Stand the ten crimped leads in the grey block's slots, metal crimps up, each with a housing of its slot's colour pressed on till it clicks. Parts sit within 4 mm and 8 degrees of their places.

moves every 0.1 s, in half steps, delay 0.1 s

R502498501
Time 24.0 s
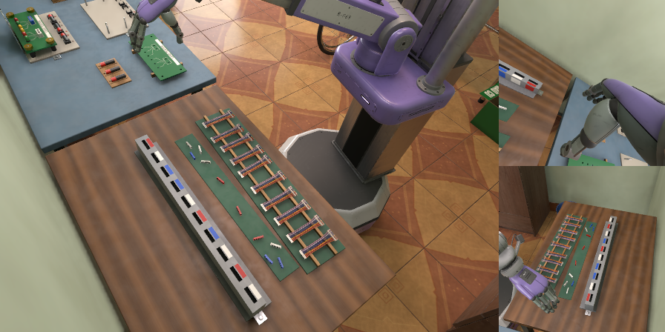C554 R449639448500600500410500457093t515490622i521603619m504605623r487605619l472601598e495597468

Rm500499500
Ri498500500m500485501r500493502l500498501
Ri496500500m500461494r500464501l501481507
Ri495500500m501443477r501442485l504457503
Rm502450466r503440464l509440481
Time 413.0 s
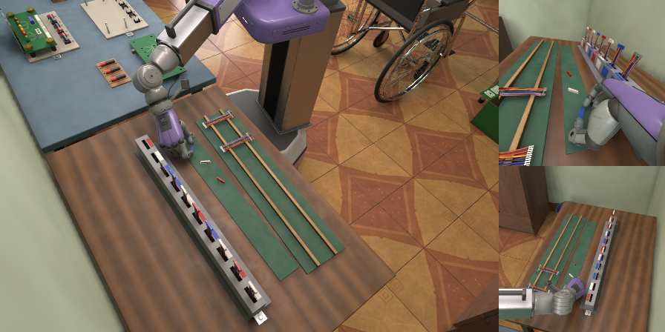C554 R471698408547588502510497401010t518527604i518569605m506536587r492531579l482532570e454651455

Rt500505500i501495500
Rt500502499i500498499m500500499r500500498l500500499
Rt500499500i500499500m500501500r500500499l500501500
Rl500500501
Rt500501499i500497499m500499499r500500499l501500500
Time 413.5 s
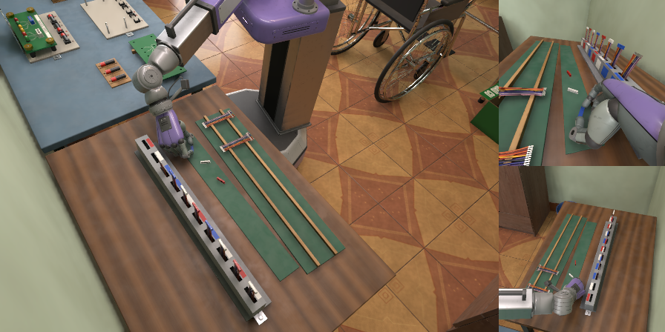C554 R471698408547588502510497401007t518529604i518566605m506537586r492531578l482532570e453651455

Ri501496498m500498496r500499496l501499496
Rt500502500i500498500m500500501r499500500l500500501
Ri500499500m500501501r500500501l500500502
Rt500503499i500497499m500499498r500500498l501500499
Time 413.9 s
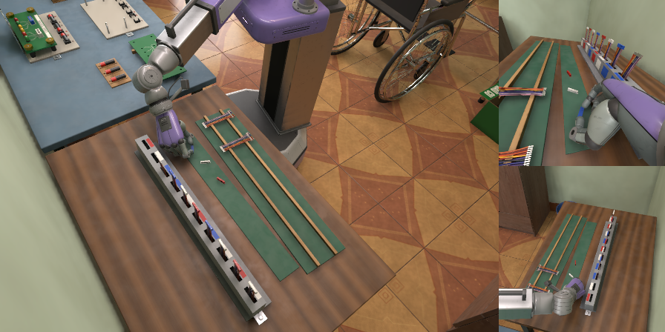C554 R471698408547588502510497401005t518529603i518564604m506535584r491531576l482532568e453651455

Rm500498496r500499496l502499496
Rt500503499i501496499m500498496r500499496
Rm500498496r500499496l501499496
Rm500499496r500499496l501500497
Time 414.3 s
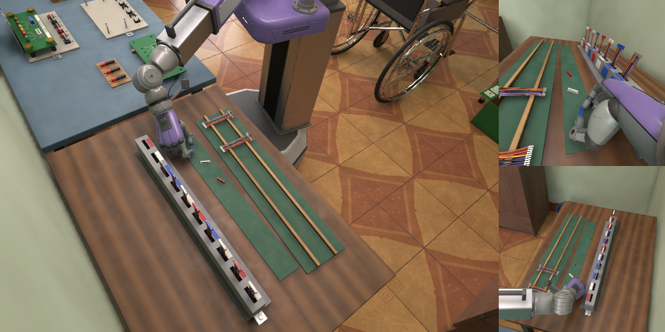C554 R471698408547588502510497401004t518530604i518565605m506534582r491530574l483531566e453651455

Ri500496498m500499496r500499496
Rm500500497r500499496l501501498
R499496502
R499492502
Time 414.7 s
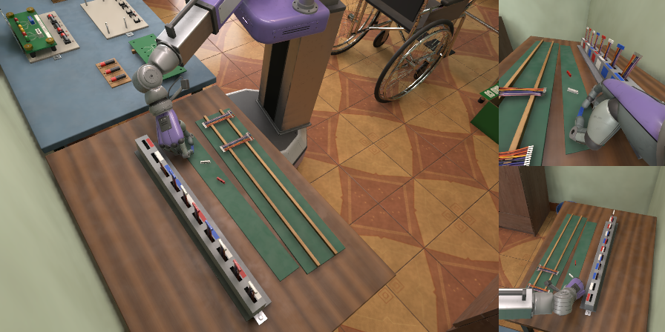C554 R471698408547588502510497401004t518530604i518565605m506533577r492529571l483531562e453651455

R499480502
R501464503m500500499r500500498
R501460503
hold
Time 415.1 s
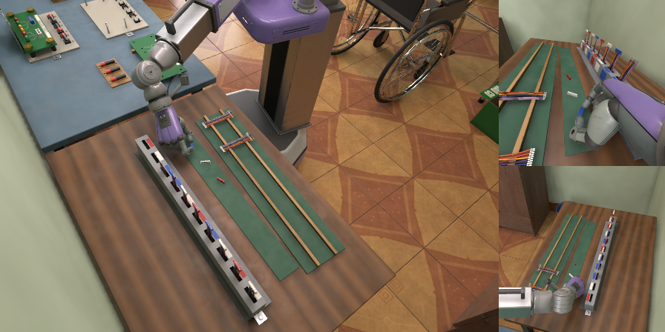C554 R471694408547588502510497401004t518530604i518564605m506533576r492529570l483531561e454649455

R499490502
hold
hold
R501488503
R501480503
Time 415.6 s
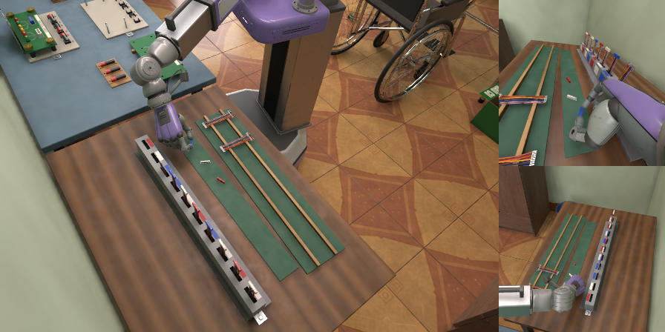C554 R471692408547588502510497401004t518530604i518564605m506533576r492529569l483531561e454646455

hold
hold
R499496502
hold
